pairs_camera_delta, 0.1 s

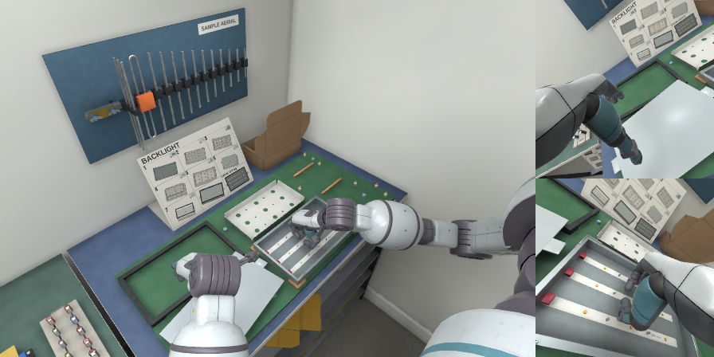R 122 218 1144, 1 75 67, -62 -52 59, 7, tips 24 38 133, 26 78 135, 9 54 83. L -171 289 844, -1 75 66, 71 47 -52, 119, tips 21 14 152, 30 -130 154, 6 -130 154. Base. Camera 1783, 1 -76 -65

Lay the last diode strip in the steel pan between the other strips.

R: position x=+10 y=-26 z=-7 rotation rx=-0.1 ry=+2.1 rz=+1.8 grip=+3 thumb thumb_x=+0 thumb_y=-2 thumb_z=+0 index index_x=+0 index_y=+3 index_z=+0 middle middle_x=+0 middle_y=+0 middle_z=+7 | L: position x=+0 y=+0 z=+0 thumb thumb_x=+0 thumb_y=+0 thumb_z=+0 index index_x=+0 index_y=+0 index_z=+0 middle middle_x=+0 middle_y=+0 middle_z=+0 | base forward=+0 left=+0 turn_left=+0.0
